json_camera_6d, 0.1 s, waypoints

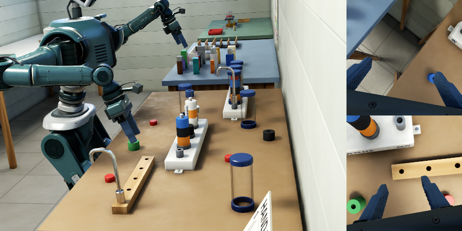R -121 60 1434, 42 87 26, -7 31 -95, 60. L 42 -356 2290, 47 80 37, 26 27 -93, 110. Base. Camera 588, -8 -95 -30
{"right": {"position": [-0.121, 0.060, 1.434], "rotation": [0.903, -0.384, -0.192, -0.068, 0.313, -0.947], "gripper": 0.060}, "left": {"position": [0.042, -0.356, 2.290], "rotation": [0.843, -0.531, 0.083, 0.263, 0.273, -0.925], "gripper": 0.110}, "base": [0.000, 0.000, 0.000]}

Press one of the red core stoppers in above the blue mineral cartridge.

{"right": {"position": [-0.142, 0.078, 1.418], "rotation": [0.935, -0.294, -0.197, -0.101, 0.312, -0.945], "gripper": 0.060}, "left": {"position": [0.042, -0.356, 2.289], "rotation": [0.844, -0.531, 0.078, 0.258, 0.274, -0.926], "gripper": 0.110}, "base": [0.000, 0.000, 0.000]}
